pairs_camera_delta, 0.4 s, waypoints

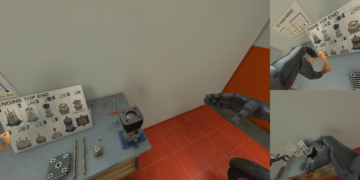R 304 61 364, -97 23 -1, -14 -55 82, 96, tips 15 -12 123, 21 106 124, 4 106 125, -13 107 122, -28 104 102. L -543 200 385, 0 79 61, 73 42 -54, 64, tips 14 -6 125, 23 -84 126, 6 -87 125, -10 -43 56, -22 -42 51. Base. Camera 640, 0 -80 -61

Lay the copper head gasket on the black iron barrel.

R: position x=+0 y=+0 z=+0 rotation rx=-0.1 ry=+0.0 rz=+0.0 thumb thumb_x=+0 thumb_y=+0 thumb_z=+0 middle middle_x=+0 middle_y=+0 middle_z=+0 ring ring_x=+0 ring_y=+0 ring_z=+0 | L: position x=+118 y=-103 z=+23 rotation rx=+0.0 ry=+4.4 rz=+3.2 grip=-14 thumb thumb_x=+1 thumb_y=-17 thumb_z=-1 index index_x=-1 index_y=+6 index_z=+0 middle middle_x=+0 middle_y=+8 middle_z=-1 ring ring_x=+0 ring_y=+0 ring_z=+0 little little_x=+0 little_y=+0 little_z=+0 | base forward=+0 left=+0 turn_left=+0.0
